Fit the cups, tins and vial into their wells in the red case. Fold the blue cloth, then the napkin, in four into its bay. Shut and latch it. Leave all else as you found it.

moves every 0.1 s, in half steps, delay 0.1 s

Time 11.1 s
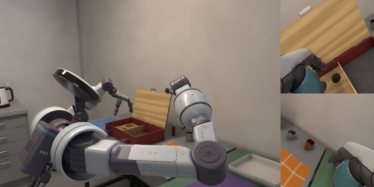C510 R567596555500600500581500558119t521486652i530630654m506630655e554593437 L465612688500600499419500442119t522514652i530370654m506370654e349624673

hold
R500496500 L500498500
R500490500e501498504 L500490500e502494499
R498480501e500494506 L500480500e504486499
R497472499e498484505 L499472498e503478497
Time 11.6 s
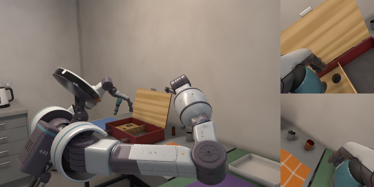C510 R567594555500600500581500558119t521486652i530630654m506630655e554592437 L465611688500600499419500442119t522514652i530370654m506370654e350623673

R499464498e497474503 L499464498e503472497
R500458500e497466503 L498456501e503464497
R500452500e498462505 L500450500e506460498
R500444500e498458507 L500444500e508458499
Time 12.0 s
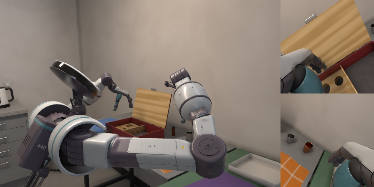C510 R566585555500600500581500558119t521486652i530630654m506630655e553587438 L464602688500600500419500442119t522514652i530370654m506370654e351617673

R500444500e498458505 L500444500e508458499
R500448500e497458503 L500448500502500499500e506458498
R500454500501500497500e496458501 L500454500e501460497
R500456500e496460500 L500456500e501462497
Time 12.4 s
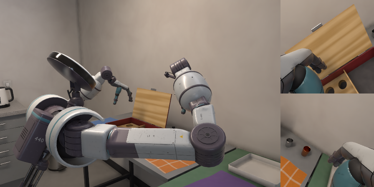C510 R566573555500600500581499558119t521486652i530630654m506630655e553578440 L465590688501600500419501442119t522514652i530370654m506370654e353607672

R500456500e496460501 L500456500e503460497
R500454500e496456501 L500454500e501458497
R500456500e496458500 L500458500e501460497
R500456500e496458501 L500456500e501460497
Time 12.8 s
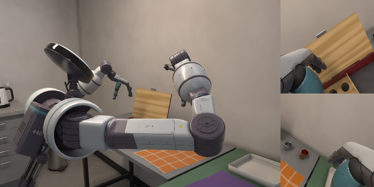C510 R566562555501600501581499558119t521486652i530630654m506630655e552566440 L465579688501600500419501442119t522514652i530370654m506370654e353596672

R500456500e496458500 L500456500e501460497
R498458501e495458498 L500456500e499460496
R497456499e493456498 L500456500499500498500e499458496
R499456498e493456498 L500456500e498458494
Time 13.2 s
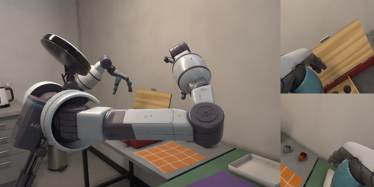C510 R566554555501600501581499558119t521486652i530630654m506630655e551559440 L465571688501600500419501442119t522514652i530370654m506370654e354590671

R500456500e492454497 L497456499e498456494
R500454500e492452497 L499454498e498454494
R497458499e490456495 L500458500e497456493
R497456499e489452493 L500456500e497454493
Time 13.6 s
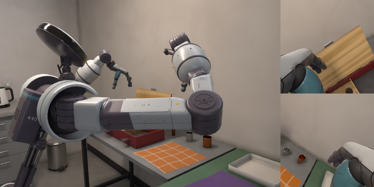C510 R566544555501600501581499558119t521486652i530630654m506630655e549549440 L464561687502600500419501442119t522514652i530370654m506370654e353580670

R500456500502500499500e486450492 L500456500502500499500e495452491
R500456500e486450492 L499456498e495454491
R499458498e485452495 L499456498e496456491
R499458498e485452495 L500458500e498456488
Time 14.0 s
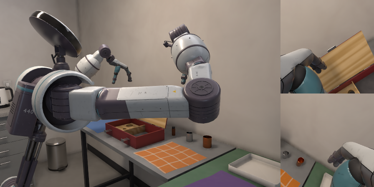C510 R566534555501600502581498558119t521486652i530630654m506630655e547539438 L464551687502600501419502442119t522514652i530370654m506370654e353570668

R500460500e483450494 L500460500e497456486
R501464502e481452494 L500464500e496456484
R501472502e478454493 L500472500e494460483
R503482501498500501500e476458492 L501482502498500501500e493464481
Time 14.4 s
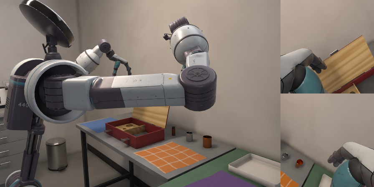C510 R566525555501600502581498558119t521486652i530630654m506630655e542525437 L464542687502600501419502442119t522514652i530370654m506370654e352558665

R503494501e481476496 L501494502499500503500e499478485
R503504503e491494499 L503502503
R505514502 L505512502499500503500
R504500500500500500500
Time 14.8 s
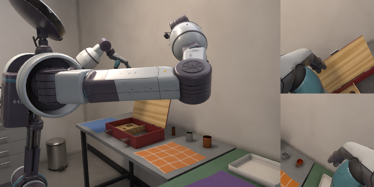C510 R566527555500600500581500558119t521486652i530630654m506630655e539523437 L464543688500600499419500442119t522514652i530370654m506370654e352555663

R500488500 L500490500
hold
hold
Le493492503
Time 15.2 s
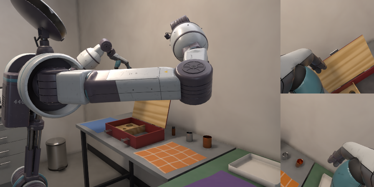C510 R567526556500600500581500558119t521486652i530630654m506630655e539523437 L465543688500600499419499442119t522514652i530370654m506370654e352555663

Le476472505
Le466458506
Le464452505
Le467456504
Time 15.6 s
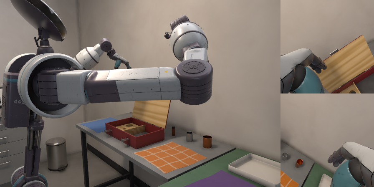C510 R567526556500600500581500558119t521486652i530630654m506630655e539523437 L465543688499600500419499442119t522514652i530370654m506370654e348550664

Le469456503
Le470456501
Le472460500
Le474460499
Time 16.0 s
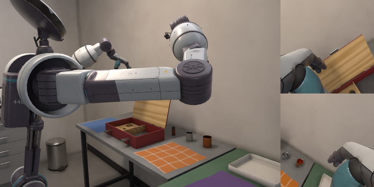C510 R567526555500600500581500558119t521486652i530630654m506630655e539523437 L465543688499600500419499442119t522514652i530370654m506370654e342541664

L500500500499500498500e477464500
Le478464500
Le482466498
L498496501e481466496
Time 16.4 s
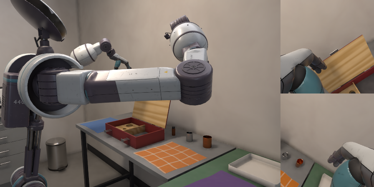C510 R567526556500600500581500558119t521486652i530630654m506630655e539523437 L465543688500600499419499442119t522514652i530370654m506370654e338533664

Le484468498
Le486470497
Le486470497
Le488468496
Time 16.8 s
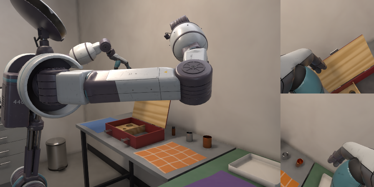C510 R567525556500600500581499558119t521486652i530630654m506630655e539523437 L465542688500600500419500442119t522514652i530370654m506370654e334524664

Le490472497
Le488474496
hold
hold
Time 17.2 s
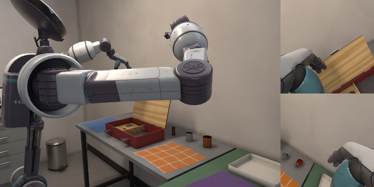C510 R567526556500600500581500558119t521486652i530630654m506630655e539523437 L465542688500600500419500442119t522514652i530370654m506370654e333519663

hold
hold
hold
hold
R500500500501500502500
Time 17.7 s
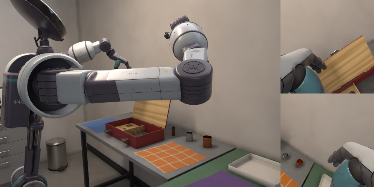C510 R567526556500600500581500558119t521486652i530630654m506630655e539523437 L465542688500600500419500442119t522514652i530370654m506370654e332519663

R496502501503502503500
R493504503505504507500 L500500500
R489506504507504508500e499500492
R485506506509504512500e498498488
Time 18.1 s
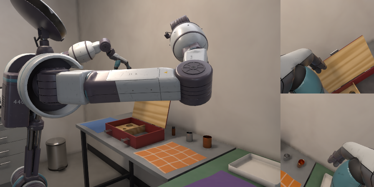C510 R565527556496600504582501557119t521486652i530630654m506630655e539523436 L465542688500600500419500442119t522514652i530370654m506370654e332519663

R481506505510506515500e498502488
R477506507513508518500e498504488
R475510507515510522500e496508484
R474508510516512526500e495508482
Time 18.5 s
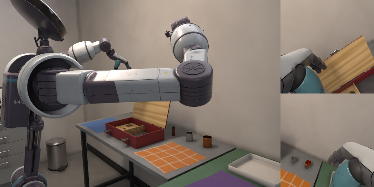C510 R560528558485598512585506553119t521486652i530630654m506630655e539524434 L465542688500600499419500442119t522514652i530370654m506370654e332519663

R469504510520514529500e495506481
R465508509518514532500e496508478
R460506509518516536500e495508476
R459498509519518540500e493508475
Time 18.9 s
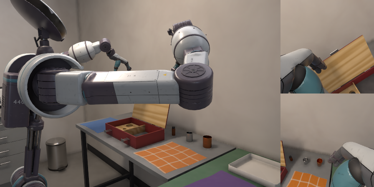C510 R552529561466590527587519546119t521486652i530630654m506630655e538525430 L465543688500600499419500442119t522514652i530370654m506370654e332519663

R459496509521520543500e492510473
R456492508521522550500e491510471
R455490506521524554500e490510469
R457480506519526557500e490506468
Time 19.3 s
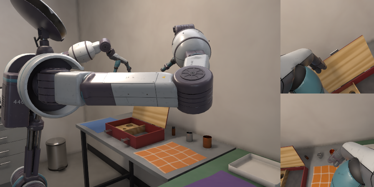C510 R542527564445569546583542537119t521486652i530630654m506630654e536527425 L465542688500600499419500442119t522514652i530370654m506370654e332519663

R457476506519528561500e487506466
R460468507519528568500e486504464
R462454506521530571500e485500461
R470448505521532578500e484500459
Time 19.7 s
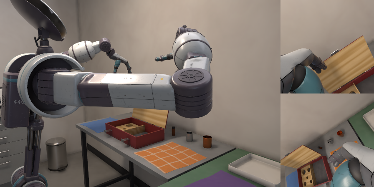C510 R532519566433531567563572529119t521486652i530630654m506630654e534528418 L465542688500600500419500442119t522514652i530370654m506370654e332519663

R481436505523532583500e482496458
R494428502526532584500e479492457
R510426498524534581500e479492457
R526430494524532579500e480492458
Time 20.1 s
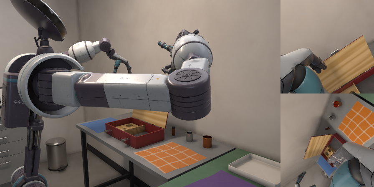C510 R529503568448480583519592534119t521486652i530630654m506630654e530527409 L465542688500600500419500442119t522514652i530370654m506370654e332519663

R537434490526532580500e479492461
R551436483526532580500e479494461
R560444477527530582500e479494463
R571454473526530586500e482496468
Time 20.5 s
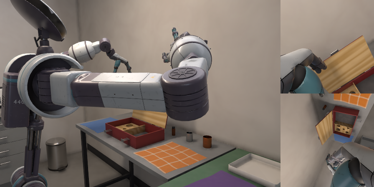C510 R542486565498443582469579554119t521486652i530630654m506630654e525525399 L465543688500600499419500442119t522514652i530370654m506370654e332519663

R579460470527530588500e484494474
R583474471528528590500e489498483
R584486472529526592500
R583500475526526591500
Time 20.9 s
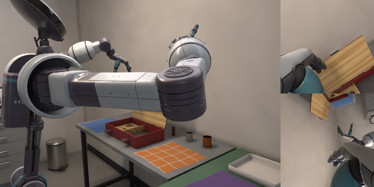C510 R559480559547443568445541573119t521486652i530630654m506630654e522524396 L465542688500600500419500442119t522514652i530370654m506370654e332519663

R577514477525524587500
R569526478521522584500
R559542480519522583500e504504505
R549550482518522581500e505506509
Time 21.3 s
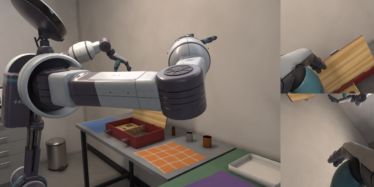C510 R578486552587483547451485586119t521486652i530630654m506630654e522523396 L465542688500600500419500442119t522514652i530370654m506370654e332519663

R541564484515522578500
R530568484511522575500
R518576485509522574500
R504576483507520570500
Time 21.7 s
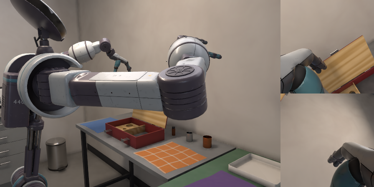C510 R586504548589531533482456588119t521486652i530630654m506630654e524523397 L465542688500600500419500442119t522514652i530370654m506370654e332519663

R494576483506520566500
R487574482503520563500
R478572483500520562500
R472568483497520559500
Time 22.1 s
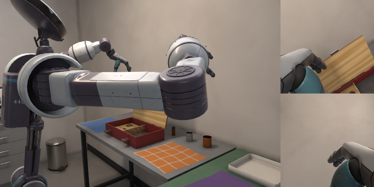C510 R582522544568569524518453586119t521486652i530630654m506630654e524524399 L465542688500600500419500442119t522514652i530370654m506370654e332519663

R468564482495518553500
R465558481495516549500
R465552481494516545500
R464546479492514541500
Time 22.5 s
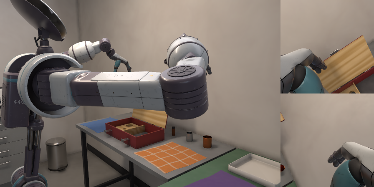C510 R574536539540590514544467584119t521486652i530630654m506630654e525524400 L465542688500600500419500442119t522514652i530370654m506370654e332519663

R463540482491512538500
R464534484492512535500
R466528485492510531500
R471524485491508527500
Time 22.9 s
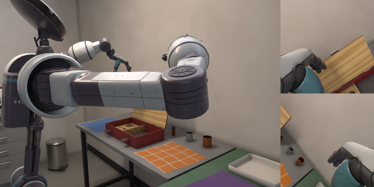C510 R565544535516598507557485580119t521486652i530630654m506630654e525524400 L465542688500600500419500442119t522514652i530370654m506370654e332519663

R473518487491508523500
R479514489494506517500
R482510492494504513500
R487508494495504510500
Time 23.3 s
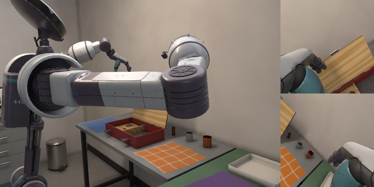C510 R560547533504600502562496578119t521486652i530630654m506630654e526524401 L465542688500600500419500442119t522514652i530370654m506370654e332519663

R492504497
R497502499499500503500
hold
hold
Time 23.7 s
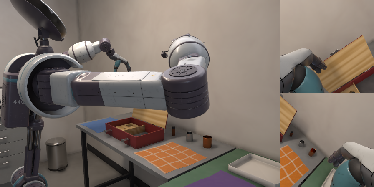C510 R558548532500600500563500578119t521486652i530630654m506630654e526524402 L465542688500600500419500442119t522514652i530370654m506370654e332519663

L504500477500498500500
L508502454500496500500
R499500498 L513502429500494500500
L515502411500492500500e516490502
